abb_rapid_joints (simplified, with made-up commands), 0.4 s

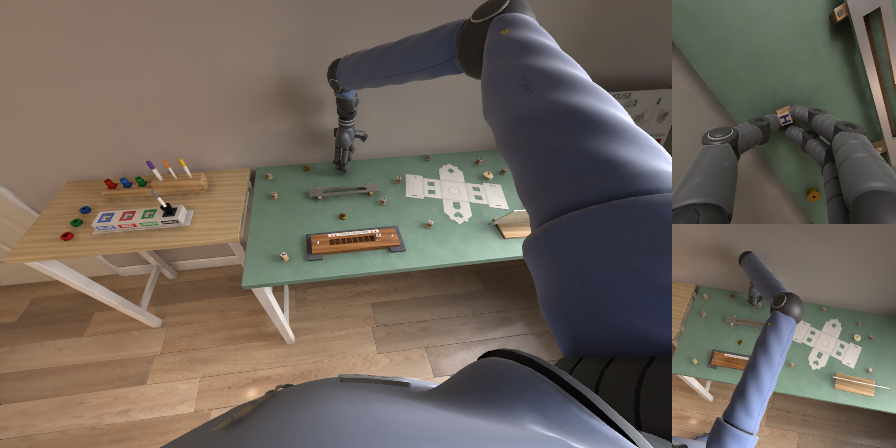R joints 99 16 -126 64 -65 24 -7, 958 -165 828, -5 1 -100, -84 55 4, 9, tips 0 -16 177, 15 17 178, -15 14 178. Torso joints 674. Base. Camera 134 -14 1483, 62 -8 -78, -14 -99 0
MoveAbsJ [99.4,16.4,-125.6,64.2,-64.9,23.9,-7.2], v10, fine, tool0;
g_MoveTo 9.1;
Set_thumb [0.0,-16.2,176.9];
Set_index [15.2,17.1,178.4];
Set_middle [-15.2,13.6,178.1];
Set_torso [674.0];
Set_base [0.0,0.0,0.0];

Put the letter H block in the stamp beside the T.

g_MoveTo 4.1;
Set_thumb [0.0,-13.6,175.7];
Set_index [15.2,15.1,177.9];
Set_middle [-15.2,9.3,177.3];
Set_base [0.0,0.1,0.0];
